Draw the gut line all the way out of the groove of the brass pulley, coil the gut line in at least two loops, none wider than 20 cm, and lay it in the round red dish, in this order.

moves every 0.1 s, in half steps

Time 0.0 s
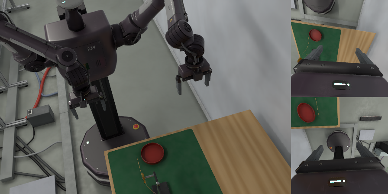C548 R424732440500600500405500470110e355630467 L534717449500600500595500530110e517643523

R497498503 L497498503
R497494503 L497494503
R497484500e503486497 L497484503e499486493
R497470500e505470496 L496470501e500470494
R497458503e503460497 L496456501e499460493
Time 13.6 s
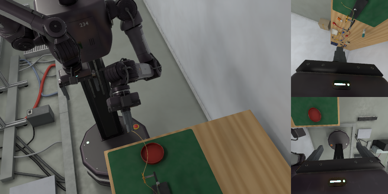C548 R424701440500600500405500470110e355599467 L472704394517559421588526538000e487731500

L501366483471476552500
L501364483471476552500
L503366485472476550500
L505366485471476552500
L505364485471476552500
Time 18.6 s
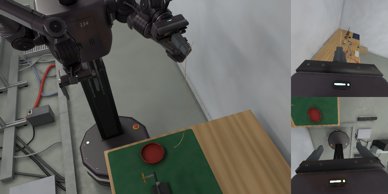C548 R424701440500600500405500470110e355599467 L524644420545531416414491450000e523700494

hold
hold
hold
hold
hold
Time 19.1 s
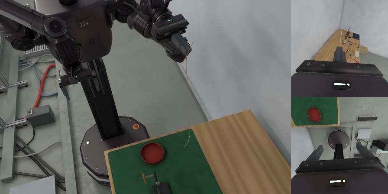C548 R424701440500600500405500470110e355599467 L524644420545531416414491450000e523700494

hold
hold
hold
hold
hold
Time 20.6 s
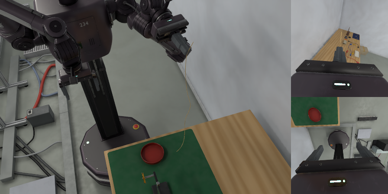C548 R424701440500600500405500470110e355599467 L524644420545531416414491450000e523700494

hold
hold
hold
hold
hold
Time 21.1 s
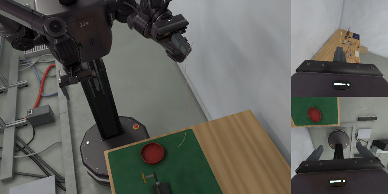C548 R424701440500600500405500470110e355599467 L524644420545531416414491450000e523700494

hold
hold
hold
hold
hold
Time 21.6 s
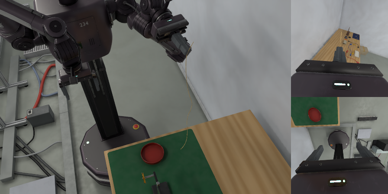C548 R424701440500600500405500470110e355599467 L524644420545531416414491450000e523700494

hold
hold
hold
hold
hold
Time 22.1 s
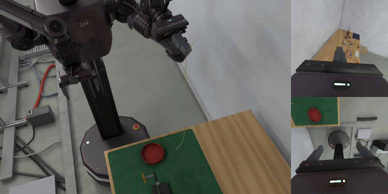C548 R424701440500600500405500470110e355599467 L524644420545531416414491450000e523700494

hold
hold
hold
hold
hold
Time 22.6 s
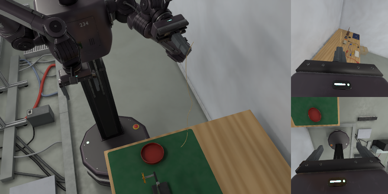C548 R424701440500600500405500470110e355599467 L524644420545531416414491450000e523700494

hold
hold
hold
hold
hold
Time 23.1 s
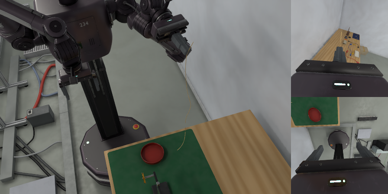C548 R424701440500600500405500470110e355599467 L524644420545531416414491450000e523700494

hold
hold
hold
hold
hold
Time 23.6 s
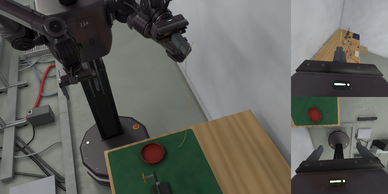C548 R424701440500600500405500470110e355599467 L524644420545531416414491450000e523700494

hold
hold
hold
hold
hold
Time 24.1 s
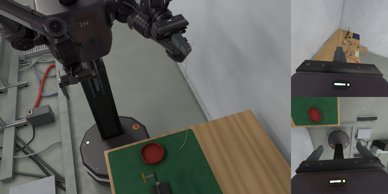C548 R424701440500600500405500470110e355599467 L524644420545531416414491450000e523700494

hold
hold
hold
hold
hold
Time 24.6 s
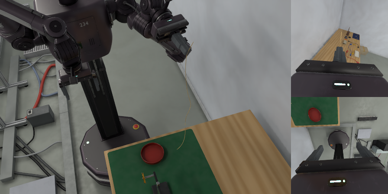C548 R424701440500600500405500470110e355599467 L524644420545531416414491450000e523700494

hold
hold
hold
hold
hold
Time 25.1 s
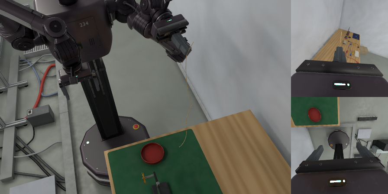C548 R424701440500600500405500470110e355599467 L524644420545531416414491450000e523700494

hold
hold
hold
hold
hold
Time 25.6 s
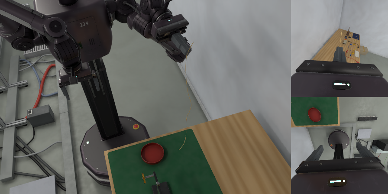C548 R424701440500600500405500470110e355599467 L524644420545531416414491450000e523700494

hold
hold
hold
hold
hold
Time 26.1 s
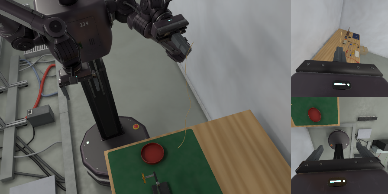C548 R424701440500600500405500470110e355599467 L524644420545531416414491450000e523700494

hold
hold
hold
hold
hold
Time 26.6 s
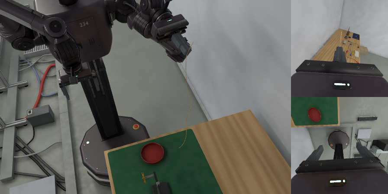C548 R424701440500600500405500470110e355599467 L524644420545531416414491450000e523700494

hold
hold
hold
hold
hold
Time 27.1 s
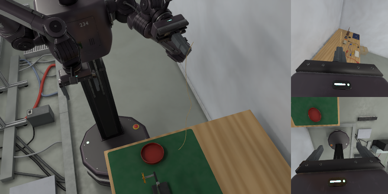C548 R424701440500600500405500470110e355599467 L524644420545531416414491450000e523700494

hold
hold
hold
hold
hold
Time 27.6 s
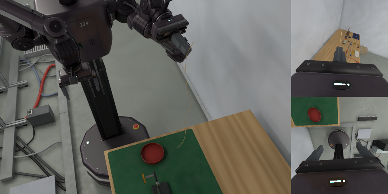C548 R424701440500600500405500470110e355599467 L524644420545531416414491450000e523700494

hold
hold
hold
hold
hold
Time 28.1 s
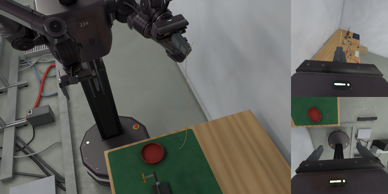C548 R424701440500600500405500470110e355599467 L524644420545531416414491450000e523700494

hold
hold
hold
hold
hold
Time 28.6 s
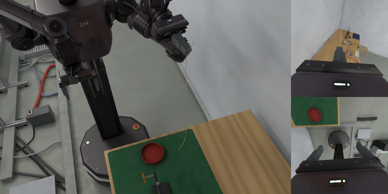C548 R424701440500600500405500470110e355599467 L524644420545531416414491450000e523700494

hold
hold
hold
hold
L495522507501500502500
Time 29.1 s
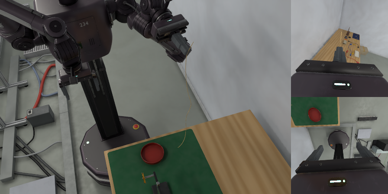C548 R424701440500600500405500470110e355599467 L524644420545531416414491450000e523700494

L495548512501500504500
L499556514501498504500
L499554511505498503500
L500554506507500505500
L498552501507500505500
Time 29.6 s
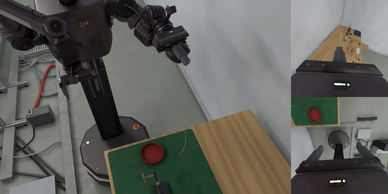C548 R424701440500600500405500470110e355599467 L524657422545535418414490449000e522708502

L500550494507500502500
L502548487507502499500
L504546480509502498500
L505542475510502496500e449540484
L504540468510504494500e438540474
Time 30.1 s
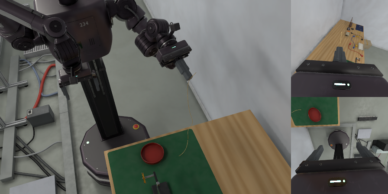C548 R424701440500600500405500470110e355599467 L526672417543542420414494450000e513718503

L503542463509506492500e438532471
L501542465511506491500e437528473
L499544469512506490500
L496546474512508490500
L490550479514508488500
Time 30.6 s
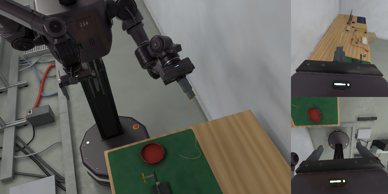C548 R424701440500600500405500470110e355599467 L527685407542547422410507456000e496726497

L482554489516510488500
L477560498516510488500
L476564505518510490500
L471568512519510494500
L470568518517506498500
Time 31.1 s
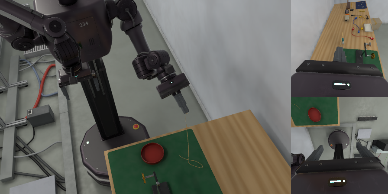C548 R424701440500600500405500470110e355599467 L522703407539556427408522468000e491732504

L473568521514502504500
L477568520511498509500
L482566516507492515500
L489560512504484523500
L497550508501480526500
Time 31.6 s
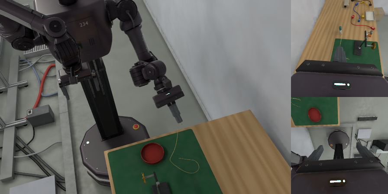C548 R424701440500600500405500470110e355599467 L517722411535566434408514464000e487736510

L500530506499486517500
hold
hold
hold
hold
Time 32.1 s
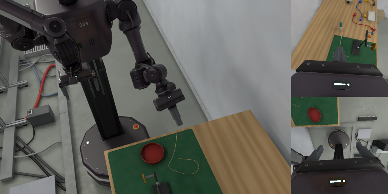C548 R424701440500600500405500470110e355599467 L517726411534569436409507458000e483736510

hold
hold
hold
hold
hold
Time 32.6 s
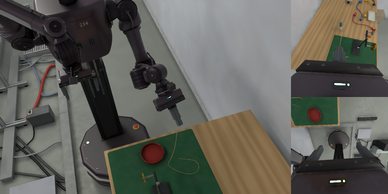C548 R424701440500600500405500470110e355599467 L517726411534569436409507458000e483736510

hold
hold
hold
hold
hold
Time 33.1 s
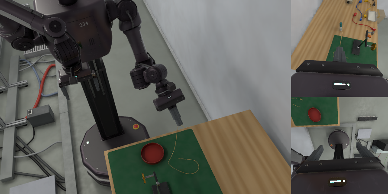C548 R424701440500600500405500470110e355599467 L517726411534569436409507458000e483736510

hold
hold
hold
hold
hold
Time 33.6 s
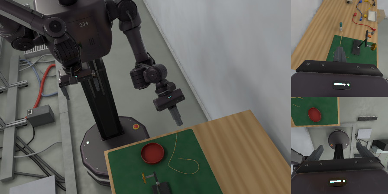C548 R424701440500600500405500470110e355599467 L517726411534569436409507458000e483736510

hold
hold
hold
hold
hold
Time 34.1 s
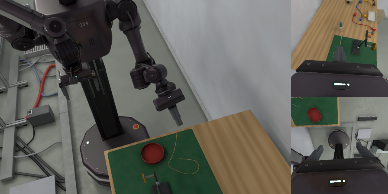C548 R424701440500600500405500470110e355599467 L517726411534569436409507458000e483736510

hold
hold
hold
hold
hold
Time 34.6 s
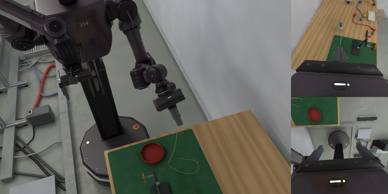C548 R424701440500600500405500470110e355599467 L517726411534569436409507458000e483736510

hold
hold
hold
hold
hold
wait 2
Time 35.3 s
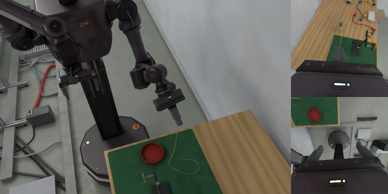C548 R424701440500600500405500470110e355599467 L517726411534569436409507458000e483736510

hold
hold
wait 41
L502500499500498503500
L518516481501488513500
L535532464500478524500e443490446
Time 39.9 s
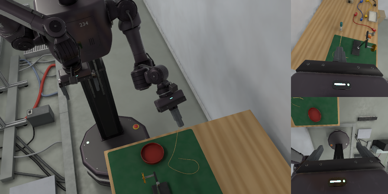C548 R424701440500600500405500470110e355599467 L519728410534570437411503455000e480736507

L543538458500478524500
L544536459503486516500
L545532464511508498500
L545526469520532480500
L534520481523548469500
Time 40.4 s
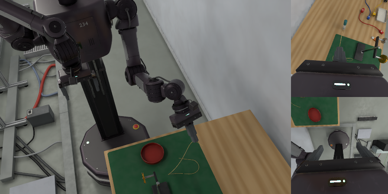C548 R424701440500600500405500470110e355599467 L531738398530578444411502455000e473731494

L522516494525558462500
L514514498527562458500
L511514498526564456500
L510510499524564458500
R498500501 L511508501524562461500
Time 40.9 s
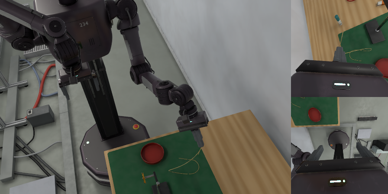C548 R424701440500600500405500470110e355599467 L536742396528580447411543517000e479732497

L515506505523562462500
L515506511523564462500
L519504518524564461500
L524504524523564459500
L525504529521564460500
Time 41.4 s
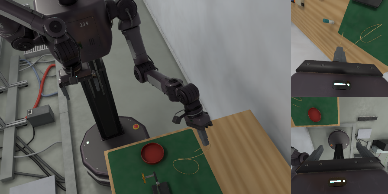C548 R424701440500600500405500470110e355599467 L542744400528582449460558571000e483733500

L522504531523564462500
L519506531523564462500
L513510531524564463500
L505512524525564465500
L497516518525564465500e522498507
